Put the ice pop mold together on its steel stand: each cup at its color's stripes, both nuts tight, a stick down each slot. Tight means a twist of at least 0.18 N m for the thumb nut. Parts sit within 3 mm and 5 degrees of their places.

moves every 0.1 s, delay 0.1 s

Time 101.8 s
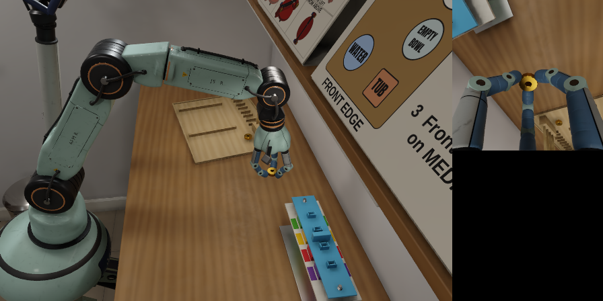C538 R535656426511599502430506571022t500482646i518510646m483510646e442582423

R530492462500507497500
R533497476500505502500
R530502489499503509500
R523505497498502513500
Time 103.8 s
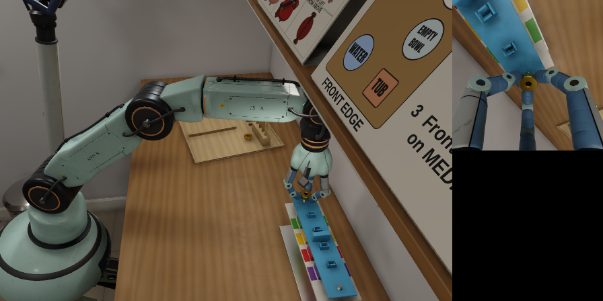C538 R551654404503600499439502579022t500482646i517510646m483510646e464601415

R500503500
R500502500i491494496m510494495
R500502500
R500502500
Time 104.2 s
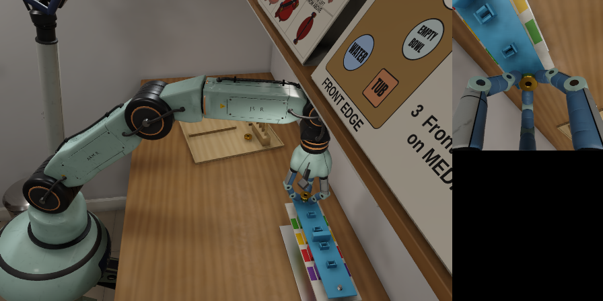C538 R551655404503600499439502579022t500482646i517510646m483510646e464601415

R500501500
R500501500
hold
hold
R500501500500525500500t500509496i489494495m511493494
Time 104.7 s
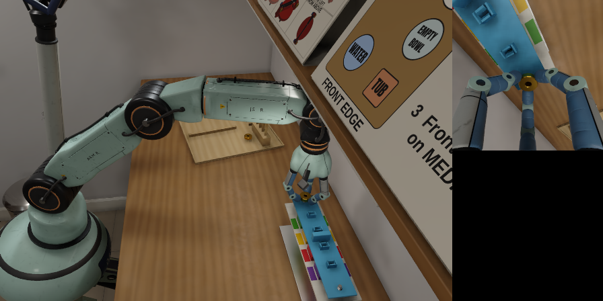C538 R551655404503600499439502579022t500482646i518510646m483510646e464601415

R500501500500549500500t500510495i488494494m512492493
R499500500500556500500i487494494
R499500500500557500500i487495494
R500500500500558500500
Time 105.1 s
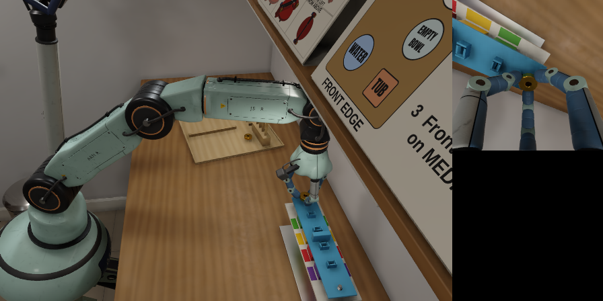C538 R551655404502600497514502599022t500482646i517509646m484510646e464601415

R500500500500558500500
R500501500500558500500
R500500500500557500500
R500500500500557500500
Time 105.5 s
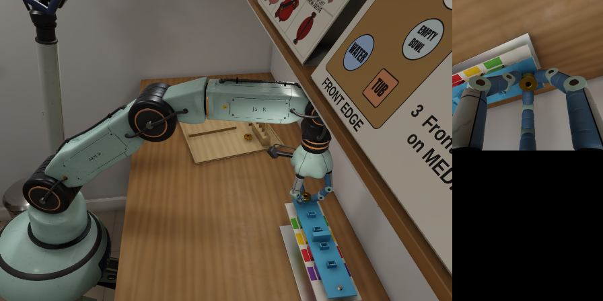C538 R551655404500600497585502552022t500482646i517509646m484510646e466603415

R500501500500557500500
R500500500500558500500
R500500500500558500500
R500500500500557500500
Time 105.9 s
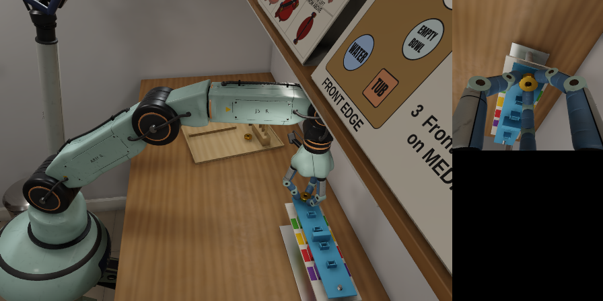C538 R551655404498600498595502469022t500482646i517509646m484510646e467605415

R500500500500558500500
R500501500500558500500m511491494
R500500500500558500500
R500500500500558500500
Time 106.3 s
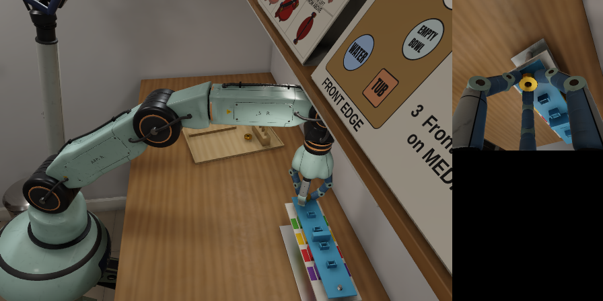C538 R551655404497600500547501412022t500482646i517509646m484510646e467606414

R501501500500558500500
R500500500500557500500
R500500500500557500500
R500500500500557500500
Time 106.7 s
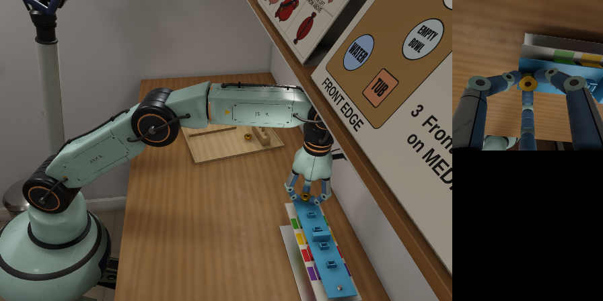C538 R551655404499600502451502413022t500482646i517509646m483510646e466604414

R500500500500557500500
R500500500500557501500
R500500500500553501500
R500500500500534500500
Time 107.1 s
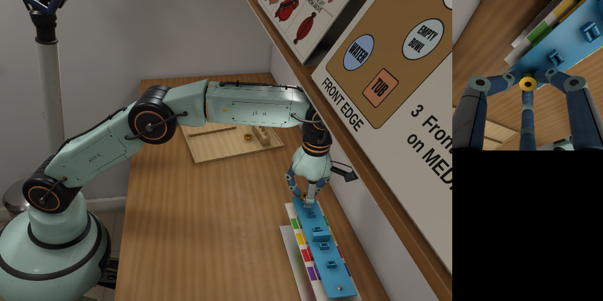C538 R551656404501600503402501478022t500482646i517510646m483510646e465603414

R500500500
hold
hold
Rt500505498i493498497m506495497
R500500500500494500500t500499500i499500500m501500500
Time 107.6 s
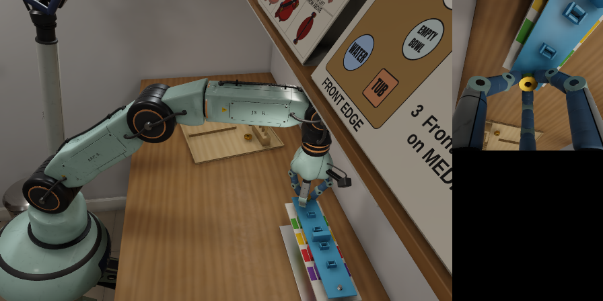C538 R551656404501600502401502488022t500482646i517510646m483510646e465602414

R500500500500474500500t500498500i502501500m498501500
R500501500500453500500t500496500i503501500m497502500
R500501500499443500500i503501500
R500500500499442500500
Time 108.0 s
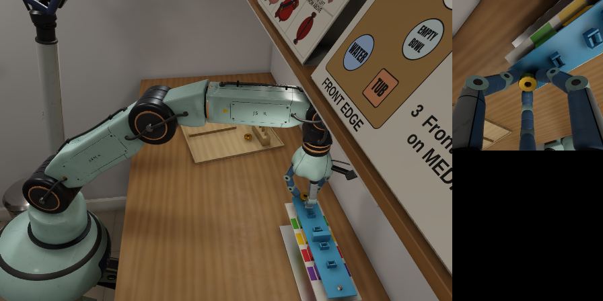C538 R551656404500600502425501434029t500478646i520511646m480511646e466604414

R500500500500442501500t500498500m499501500
R500500500500442501500m499501500
R501500500500441500500m499501500
R500500501500441500500t500499500i501501500
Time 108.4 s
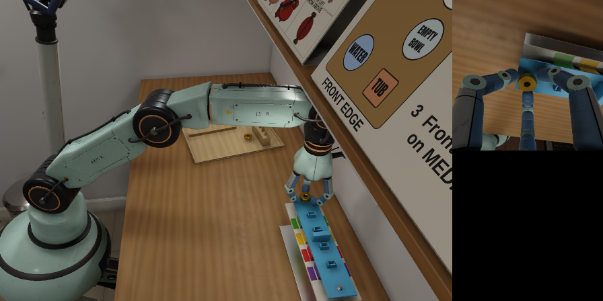C538 R551655404498600500493500400032t500476646i521512646m479512646e467606414

R500500500500442500500
R500500500500441500500i501501501
R500500500500441500500
R500500500501442500500m499500500
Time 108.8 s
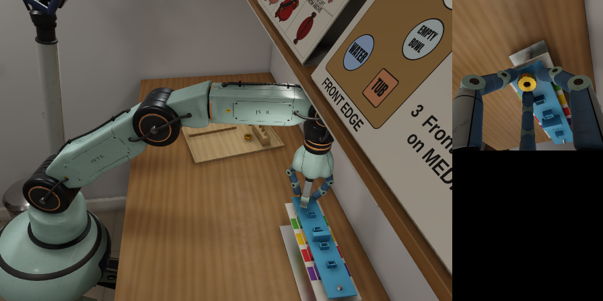C538 R551656404498600498573500432033t500475646i522513646m479513646e467605415

R500499500501442500500
R500499500500441500500
R499500500500441500500
R499500500500442501500
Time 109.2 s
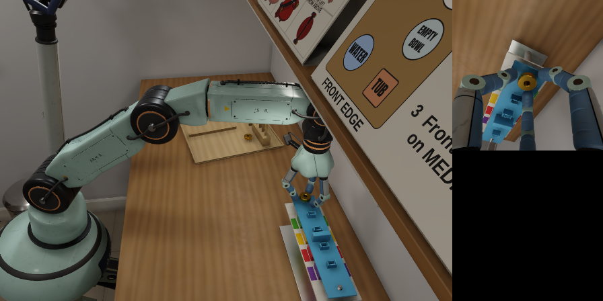C538 R551655404500600498597501525034t500475646i522513647m478513646e466603415

R500500500500442501500
R500500500501442500500
R500500500501441500500
R500500500500441500500
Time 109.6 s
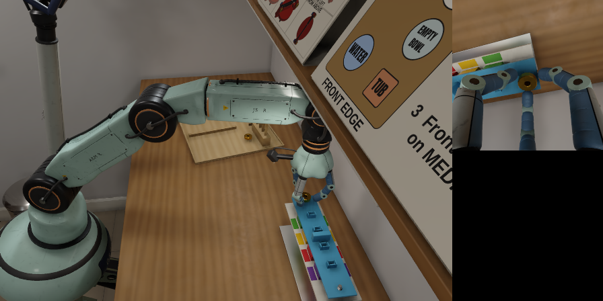C538 R551655404501600499542501591034t500475646i522513647m478513646e465603415

R500500500500441501500
R500499500500442501500
R500500500500441500500
R500500500500441500500
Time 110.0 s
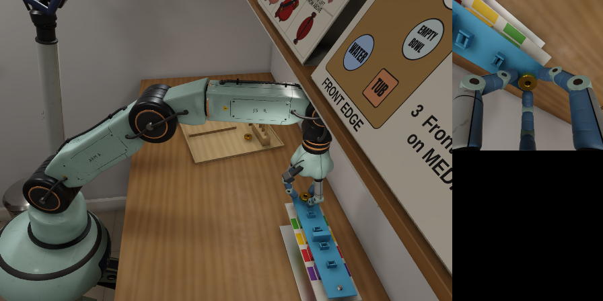C538 R551655404501600499455501589034t500475646i522513647m478513646e465603415

R500500500500442501500
R500500500500446501500
R500500500500465500500
hold
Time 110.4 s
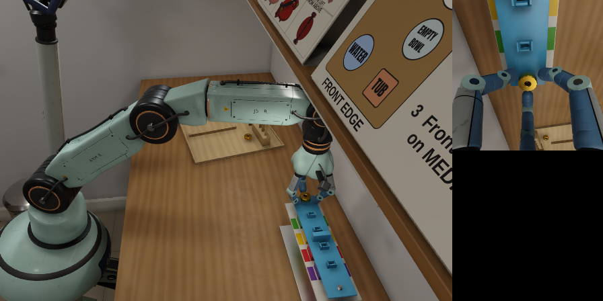C538 R551655404500600499407500536034t500475646i522513647m478513646e466603415

hold
hold
R500500499500501500500t500504501i495497500m504498501
R500500499500502500500
R501500500500502500500t500504500i495497499m504498500
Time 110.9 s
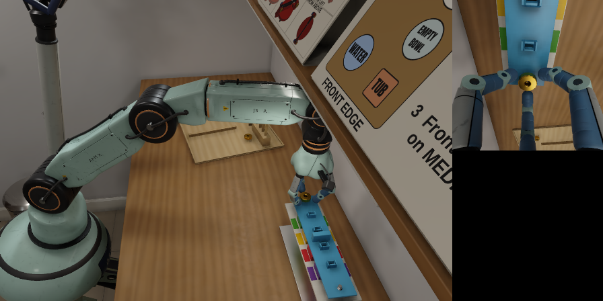C538 R551655404500600499407500536031t500477647i520512647m479512647e465603414

R501500500500506500500t500506500i495497500m505497500
R500500500500526500500t500506500i497498500m505497500
R500500500500547500500t500503500i499500500m501499500
R500501500500557500500t500504497i493497496m506495496
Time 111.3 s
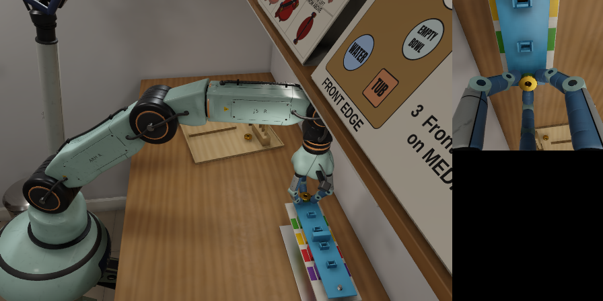C538 R551655404500600499420501560024t500481648i518510648m483511648e466604414

R500501500500559500500t500508495i488494493m511492493
R500501500500559500500t500511494i484492491m514490491
R500500500500559500500i485493492m513491492
R500500500500558500500m513491493
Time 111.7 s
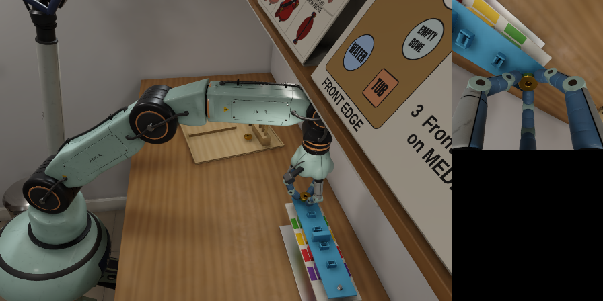C538 R551655404500600499486501599022t500482646i517509646m484510646e466603414

R500500500500558500500
R500500500500558500500i485494493
R501500500500558500500
R501500500500558500500
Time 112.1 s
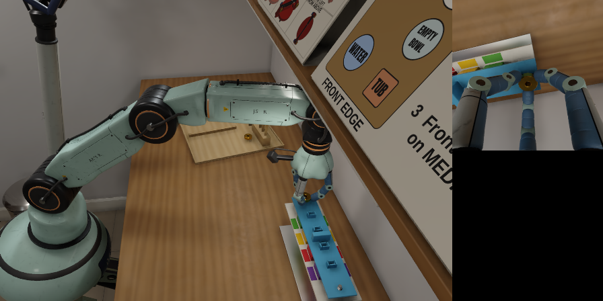C538 R551655404500600500568500573021t500482646i517509646m484510646e466603414

R501500500500558500500
R501500500500558500500
R501500500499559500500
R500500500499559500500
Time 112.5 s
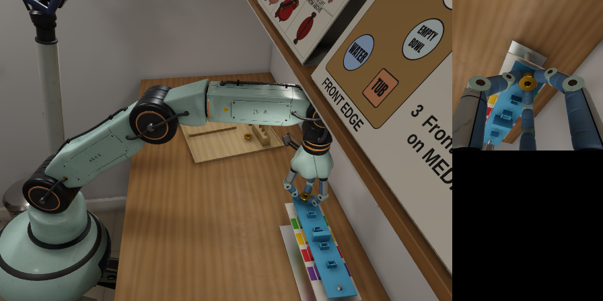C538 R551655404500600500599500483022t500481646i517509646m484510646e466604414

R500500499500559499500
R500500499500559499500
R500500499500558500500
R501500499500558500500
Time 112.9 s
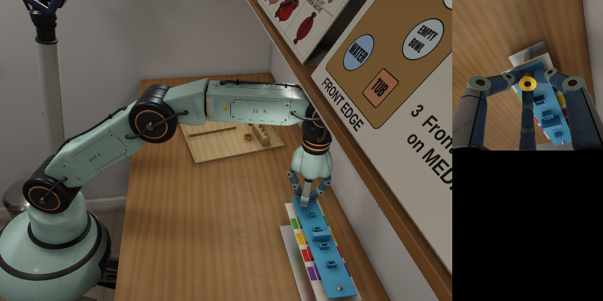C538 R551656404500600499548500412022t500481646i517509646m484510646e466603414

R500500499500558500500
R500500500499558500500
R500500500499558500500
R500500499500559500500
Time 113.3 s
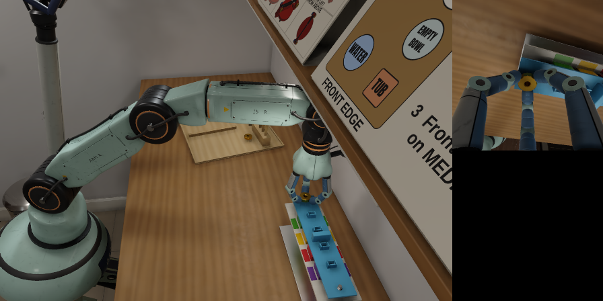C538 R551656404500600499463499407021t500481646i516509646m483510646e466604415

R500500499500559500500
R500500500499558500500
R500500500499554500500
R500499500500534500500
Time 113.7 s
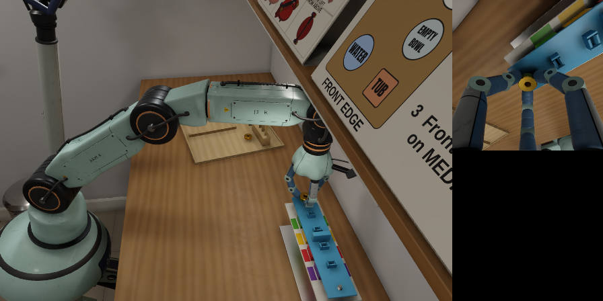C538 R551656404500600499409499460021t500481646i516509646m483510646e466604414

R500500500500512500500
R500500500
hold
Rt500508496i489495495m510494495
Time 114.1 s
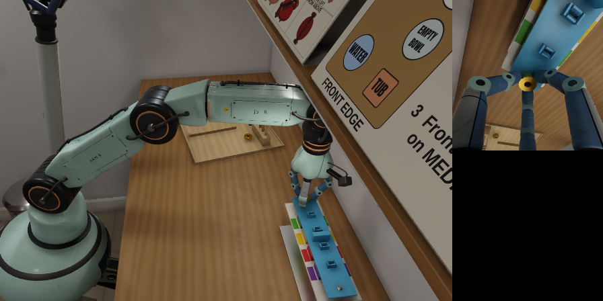C538 R551656404500600499401499489021t500481646i516509646m483510646e466604414

R500500500500499500500t500503499i496498499m504498499
R500500500500494500500t500499500i501500500m499500500
R500500500500474500500t500497500i503502500m497501500
R500500500500453500500t500495500i504502500m496502500
R500500500500444500500
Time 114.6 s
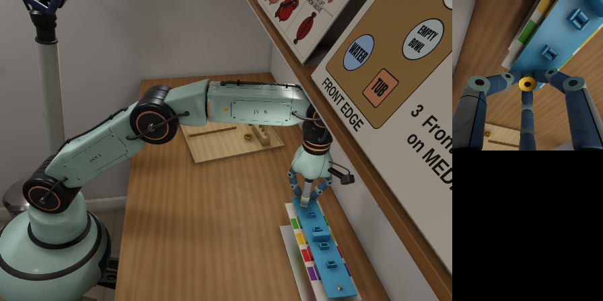C538 R551656404500600499407499462027t500479646i518511647m480510647e466604415

R500500500500441500500t500498500i502501500
R500500500500441500500t500499500i501501500
R500500500500441500500i501501500
R500500500500442500500t500499500
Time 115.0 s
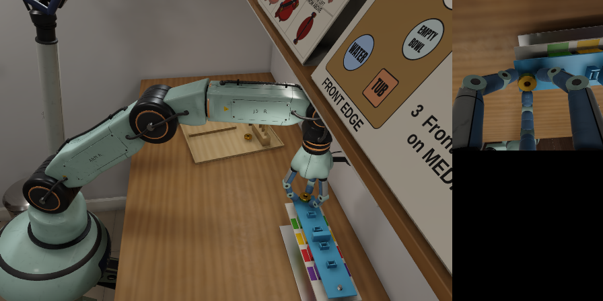C538 R551656404500600499471499404032t500476646i521512647m478512647e465603415

R499500500501442500500
R499499500501442500500
R500499500500441500500
R500500500500441500500
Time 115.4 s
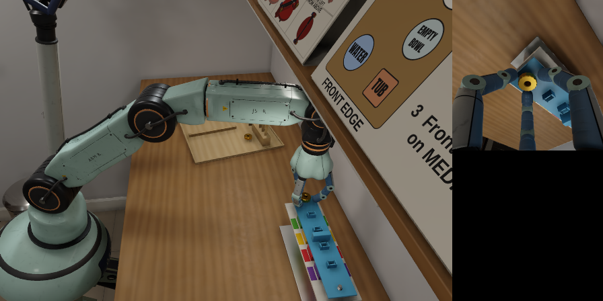C538 R551655404501600500556499417033t500475646i521513647m478512647e465603414

R500500500500442500500
R500500500500442500500
R500500500499441500500
R500500500499442500500
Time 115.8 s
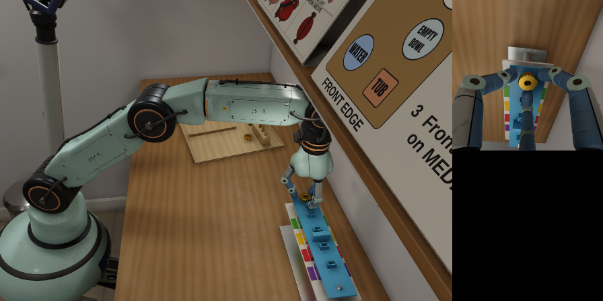C538 R551655404501600500600499491033t500475646i521513647m478512647e465603414

R500499500500441500500
R500500500500441500500
R500500500500441500500
R500500501500442500500
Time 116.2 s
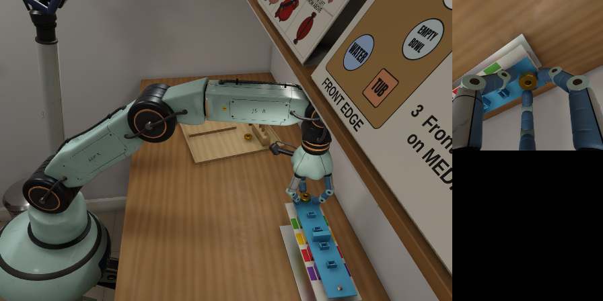C538 R551655404501600500569499573033t500475646i521513647m478512647e465603414

R500500500499442500500
R500500500499442500500
R500500500500441500500
R500500500500441500500
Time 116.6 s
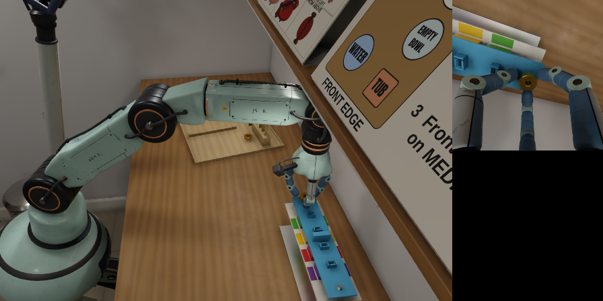C538 R551655404501600500488500599033t500475646i521513647m478512647e465603414

R500500500500441500500
R500500501499441500500
R500500500499445500500
R500500500500466500500
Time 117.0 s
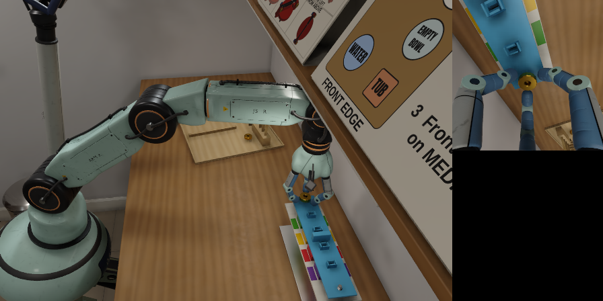C538 R551655404500600499415501553033t500475646i521513647m478512647e465603415

hold
hold
hold
R500500500500501500500t500504500i495497500m505497500
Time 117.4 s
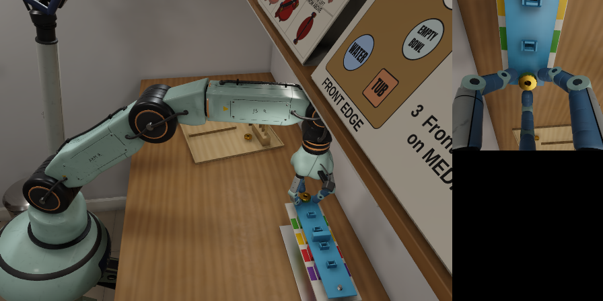C538 R551655404500600500406500535033t500475646i521513647m478512647e465603414

R500500500500502500500
R500501500500502500500t500504501i495497500m506497500
R500501500500506500500t500504500i495497499m506497499
R500500500500526500500t500505500i499500499m501500499
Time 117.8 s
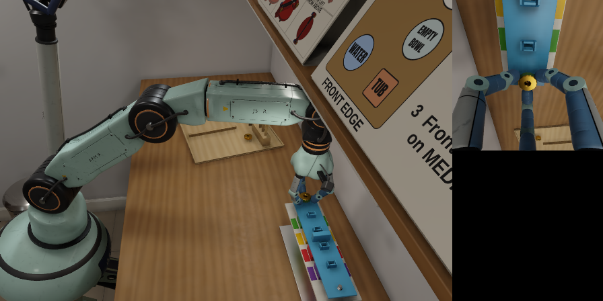C538 R551655404500600500408500540024t500479647i518510647m483510647e465603415

R500500499500547500500t500503499i496498498m505498498
R500500499500557500500t500507497i490495496m510494495
R500500500500559500500t500510495i485492493m515490492
R500500500500559500500i484492492m515489491
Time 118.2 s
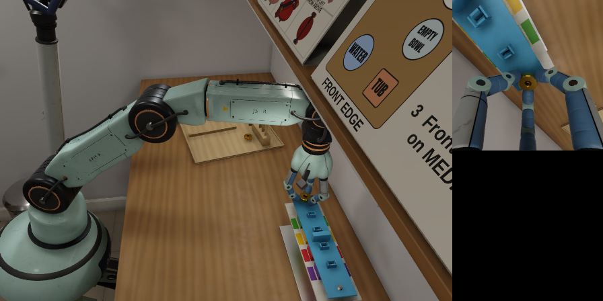C538 R551655404500600500463501593022t500481647i517509647m484510647e465603414

R500500500500559500500t500510495m515490492
R500500500500559500500
R500500500500559500500
R500500500500558500500
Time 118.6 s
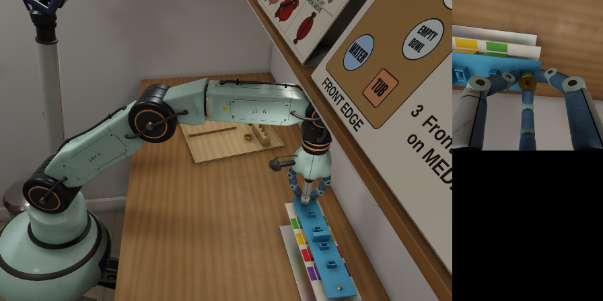C538 R551656404500600499550500587022t500481646i517509647m484509647e465603415

R500500500500558500500
R500500500500559500500
R500500500500558500500
R500500500500558500500
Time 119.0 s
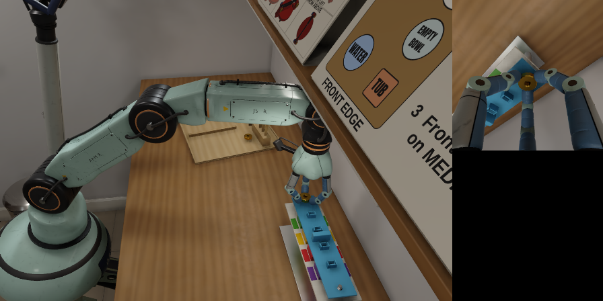C538 R551656404500600499599500516022t500481646i517509646m484509647e466603415

R500500500500558500500
R500500500500559500500
R500500500500558499500
R500500500500559499500
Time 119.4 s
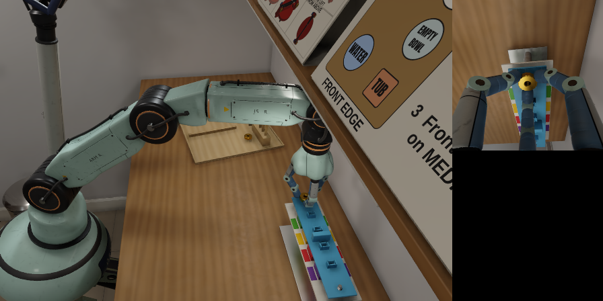C538 R551656404500600499582500442022t500481646i517509646m484509647e466604415

R500500500500558500500i485494493m514491492
R500500500500558500500
R500500500500559500500
R500500500500558500500
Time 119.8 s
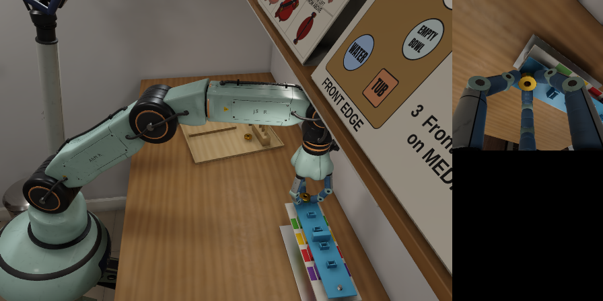C538 R551656404500600499496499400022t500481646i516510646m483509647e466603414

R500500500500559500500
R500500500500558499500
R500500500500559499500
R500500500500559500500
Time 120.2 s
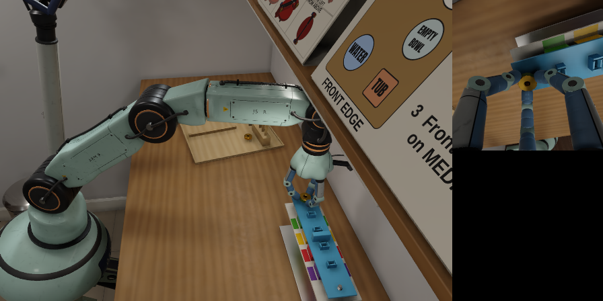C538 R551656404500600500427500432022t500481646i516510646m483509647e465603414

R500500500500555500500
R500500500500534500500
R500499500500512500500
hold
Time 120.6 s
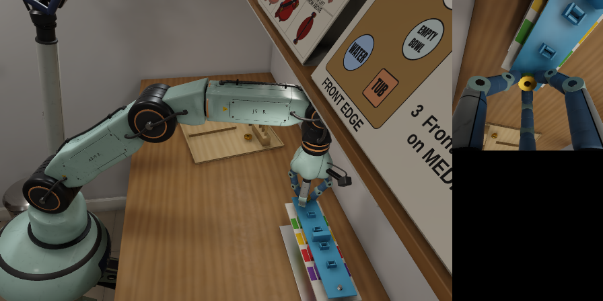C538 R551656404500600500401500489022t500481646i516510646m483509647e465603414

hold
R500500500500499500500t500508497i489494495m511494495
R500500500500494500500t500503499i496498499m504498499
R500500500500474500500t500499500i501501500m499501500
R500500500500453500500t500497500i503501500m497502500
